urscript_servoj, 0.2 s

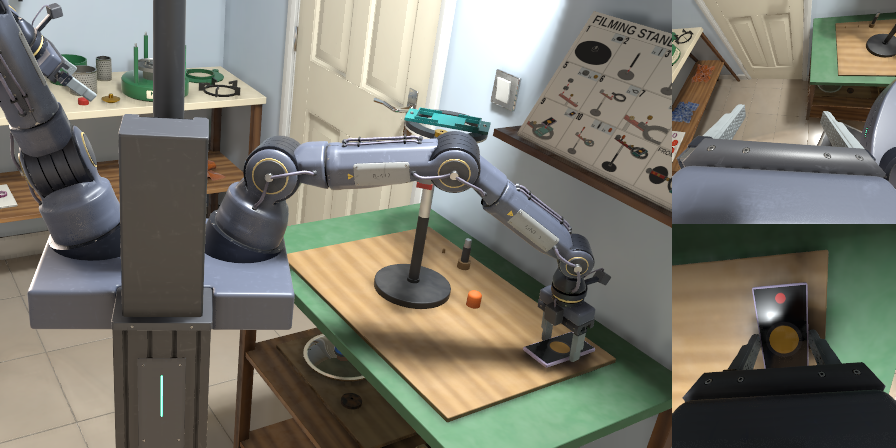R joints 109 60 13 44 -2 51 -38, -68 -811 816, 6 -14 -99, -92 -39 0, 69. L joints 7 -14 -8 121 32 54 76, 370 204 1194, 46 -61 -64, -87 -45 -20, 110. Torso joints 587. Base. Camera -1337 -54 1717, 88 -17 -44, -14 -98 10
servoj([1.8954, 1.0406, 0.2320, 0.7630, -0.0263, 0.8865, -0.6573]) # right
rq_move(94) # right
servoj([0.1263, -0.2472, -0.1357, 2.1166, 0.5622, 0.9444, 1.3314]) # left
rq_move(0) # left
set_torso([0.587])
set_base([0.000, 0.000, 0.0000])

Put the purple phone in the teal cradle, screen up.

servoj([1.8932, 0.9934, 0.2246, 0.8134, -0.0352, 0.8737, -0.6595]) # right
rq_move(118) # right
